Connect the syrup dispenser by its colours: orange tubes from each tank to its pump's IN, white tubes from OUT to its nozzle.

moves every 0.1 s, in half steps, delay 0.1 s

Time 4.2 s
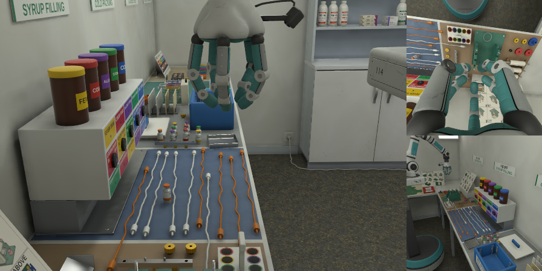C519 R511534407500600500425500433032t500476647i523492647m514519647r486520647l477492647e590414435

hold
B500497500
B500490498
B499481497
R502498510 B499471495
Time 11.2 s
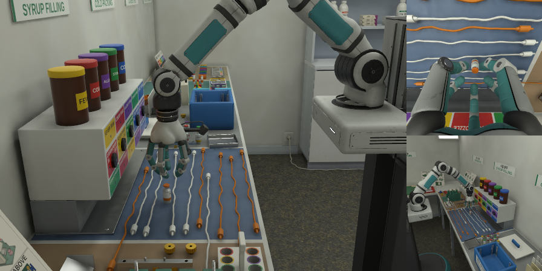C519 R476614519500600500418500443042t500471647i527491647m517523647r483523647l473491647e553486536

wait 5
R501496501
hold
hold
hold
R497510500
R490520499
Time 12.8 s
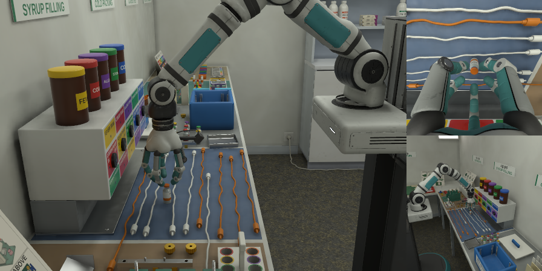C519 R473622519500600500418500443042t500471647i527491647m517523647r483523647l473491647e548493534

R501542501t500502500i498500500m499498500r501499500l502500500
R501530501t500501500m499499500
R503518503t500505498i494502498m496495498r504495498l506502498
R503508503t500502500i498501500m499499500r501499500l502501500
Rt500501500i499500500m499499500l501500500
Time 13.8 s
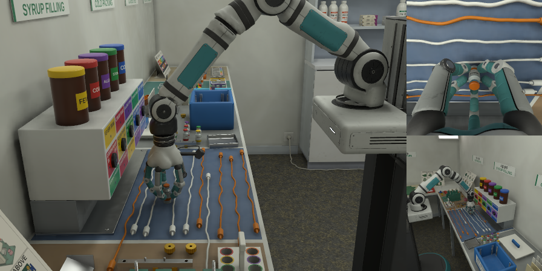C519 R473631519500600500418500443031t500477647i522493647m514519647r486520647l479493647e545497534

Rt500506500i495502500m497496500r503495500l505502500
Rm497496500r503495500
Rt500505500i495502500m497496500r503495500l505502500
Rt500502500i499500500m496495500r501499500l503501500
Rt500504498i495502497m497496497r503496497l505502497
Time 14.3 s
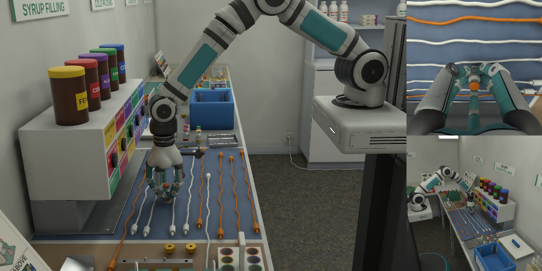C519 R473631519500600500418500443021t500483647i517494647m511515647r489515648l483494647e545497534

Rt500507496i490503494m494492494r506492494l509503494
Rr507491494l510503494
Rr506492495
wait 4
R501496501
R501492501
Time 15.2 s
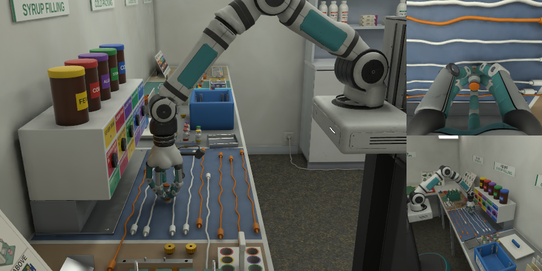C519 R473631519500600500418500443018t500484647i516495646m510514647r490514647l484495646e545497534

R501484501
R503478503
R503468503
R503462503
R501474501
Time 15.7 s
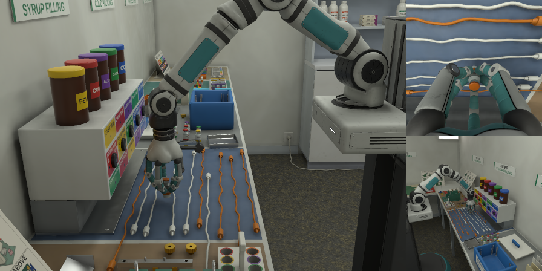C519 R473625519500600500418500443018t500484647i516495646m510514647r490514647l484495646e547494534

R501490501
hold
hold
R509490514
R518482528
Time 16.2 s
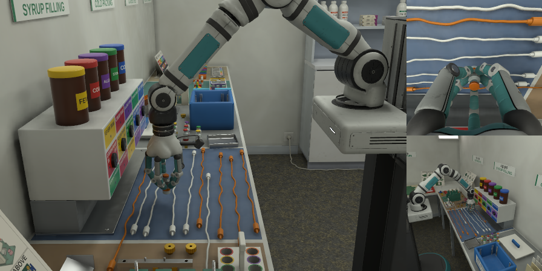C519 R473623520500600500418500443018t500484647i516495646m510514647r490514647l484495646e548492535

R524480544
R530486555
R532492560
R534494561
R537496569
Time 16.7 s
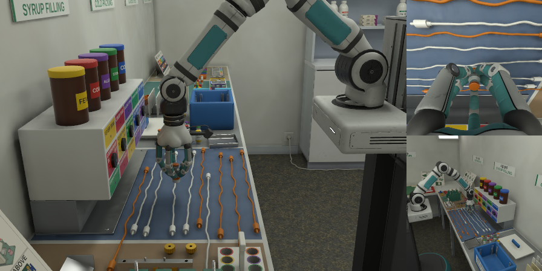C519 R480620532500600500418500443018t500484647i516495646m510514647r490514647l484495646e552487540

R541496576
R541496579
R541498579
R543498580
R543498580
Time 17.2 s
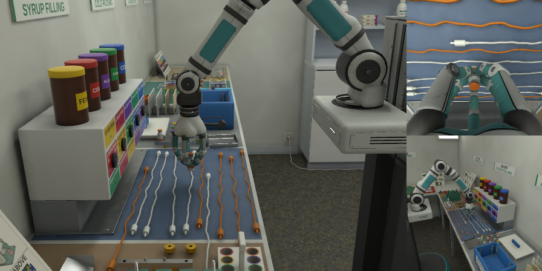C519 R492620554500600500418499443018t500484647i516495646m510514647r490514647l484495646e559480551

R543498580
R541498579
R541498579
R541498579
R541498579
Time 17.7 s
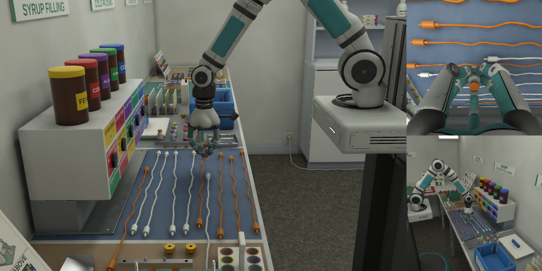C519 R503620576500600499418499443018t500484647i516495646m510514647r490514647l484495646e565477561

R543500578
R543500578
R543498578
R543500578
R540502578
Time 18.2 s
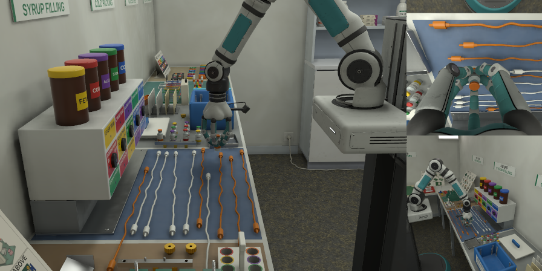C519 R514620597500600499418499443018t500484647i516495646m510514647r490514647l484495646e570476571

R538504571
R534508561
R530514555
R528520553i491502496m495492495r505492496l508504496
R521528536
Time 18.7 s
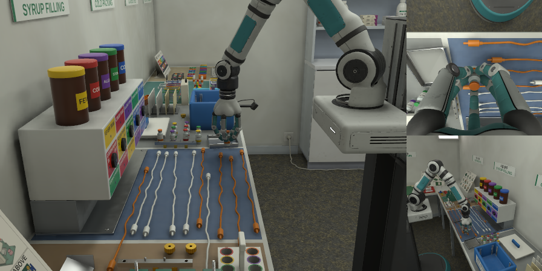C519 R523624614500600499418500443018t500484647i516495646m510514647r489514647l484495646e572478580

R512532519
R507528507
R503518500
R501512499
R500508500
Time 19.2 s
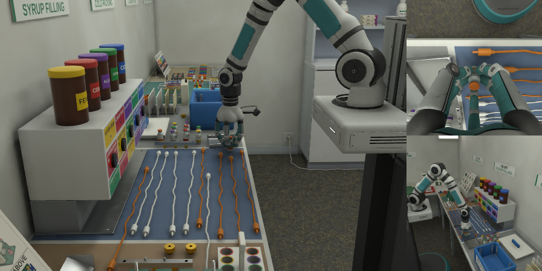C519 R525630617500600500418500443018t500483647i516495647m510514647r489514647l484495647e569482584

hold
R503502500
hold
Rt500507496r505492495l509503495
R501498499
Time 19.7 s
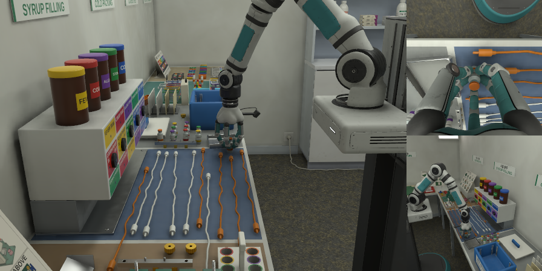C519 R525631617500600500418500443018t500484647i516495647m510514647r489514647l484495647e568483584

hold
hold
hold
R503498497
hold
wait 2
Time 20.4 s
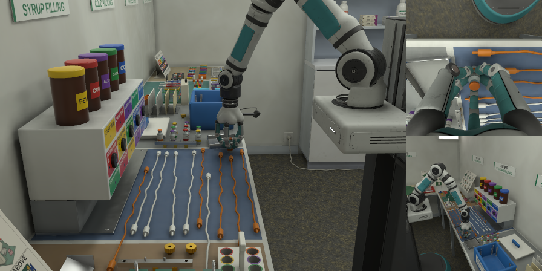C519 R525631616500600500418500443019t500483647i516494647m511514647r489514647l484494647e568482584

Rt500503499i495501498m497496498r503496498l504501498
Rt500501500i499500500m500499500r500499500l501500500
Rt500499500i501500500m500501500r500501500l499500500
Rm501501500r500501500
R501498499t500499499i501500499r499501499l499500499
Rt500499499m501501499
Rt500495500i505498500m503504500r497504500l495498500
Rt500492500i508497500m504506500r496506500l492497500
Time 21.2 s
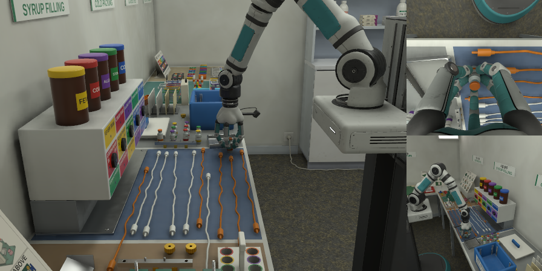C519 R524631616500600500418500443023t500481646i518494646m512516647r488516646l482494646e568482584

Rt500491500i509497500m505507500r495507500l491497500
hold
hold
hold
hold
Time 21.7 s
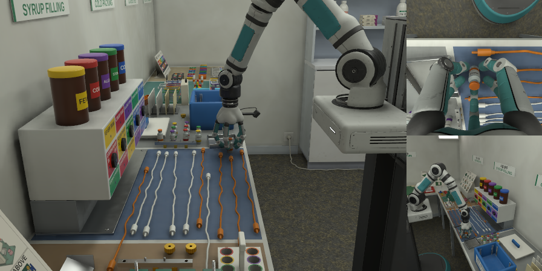C519 R524631616500600500418500443041t500472646i527491646m517523646r483523646l473491646e568482584

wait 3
R503494500
R503486500
R503472500
R500458500
R500448500
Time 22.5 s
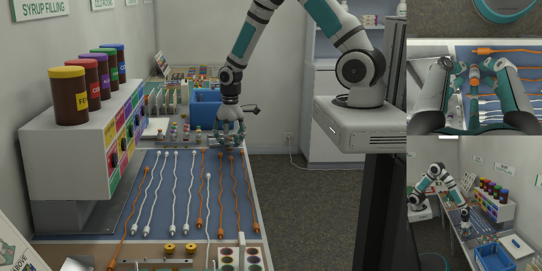C519 R525627616500600500418500443042t500471646i528491646m517523647r483523646l473491646e570481583

R501442499
R503454500
R503478500
hold
hold
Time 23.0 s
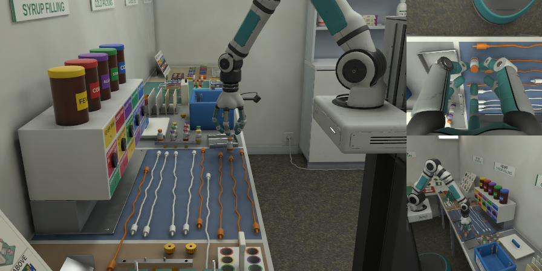C519 R525617616500600500418500443042t500471646i528491646m517523647r483523646l473491646e576475578

hold
hold
R474494495500488500500t500503500i497501500m498498500r502497500l503501500
R444492489501472501500t500503499i495502498m496496498r503495498l505502498
R415490486501456499500t500517492i475508487m484479487r515479487l524508487
R396486483501444499500t500501500i499501500m499499500r501499500l501500500
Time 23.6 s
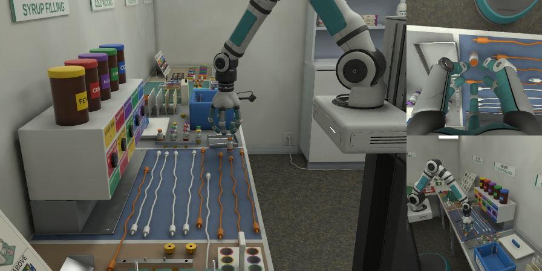C519 R516616615500600500427500432034t500474646i524492645m515520645r485520645l476492645e571478577

R388486483501440499500t500503499i495502498m497496498r503496498l504502498
R388488483501438499500t500512494i484505490m490487490r510487490l516505491
R386490482500440500500t500497501i503499502m502503502r498503502l496499502
R386496482500444500500t500505498i493502497m496494497r505494497l507502497
R389508485501452501500t500490505i514496507m508511507r492511507l487497507
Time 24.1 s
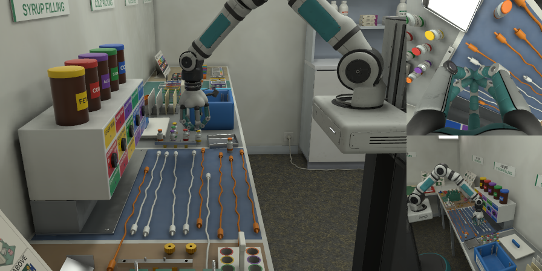C519 R485613611502600502475502403013t500483642i511496641m507510641r492510641l488495641e555489576

R396522486503464503500t500493504i511497505r494509505
R426532492502480504500m507509505
R457534496502492504500l495498502
R484520499
hold
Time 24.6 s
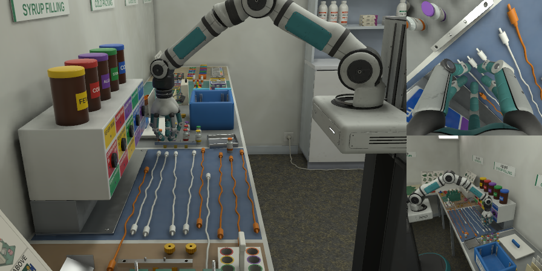C519 R464620608500600503498503400032t500475647i523493646m514519646r486519646l478493646e544503575

hold
hold
R501498501
hold
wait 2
R503526500
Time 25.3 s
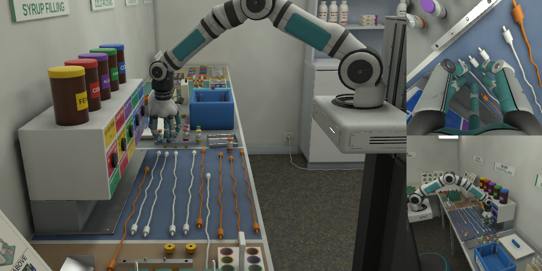C519 R464621608500600504498504400033t500475647i523493646m514519646r486519646l477492646e545503576

R503554503
R503564503499500499500
R500552503
R501536501
R503524500
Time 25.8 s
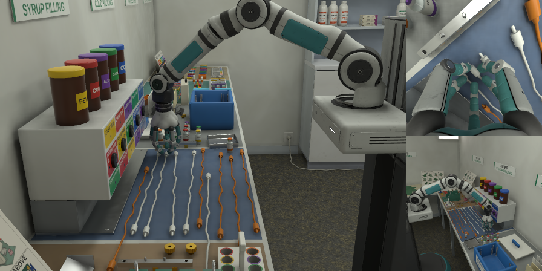C519 R464634609500600503498503400033t500475647i523493646m514519646r486520646l478493646e541511577

R504516498
R503510500t500502500i499500500m499499500r501499500l500500501
Rt500501500l500501500
Rt500503499i497501499m498497499r502497499l503501499
R503504500i497501499m498497499
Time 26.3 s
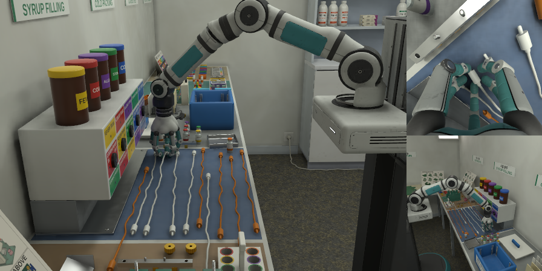C519 R464636609500600503498503400031t500476646i522493646m514519646r487519646l478492646e540512578

R503504500503500500500l503501499
R503500497517500499500
R503494494531500499500
R502492491538500500500r500499500
R502490491540500498500t500501500i499500500
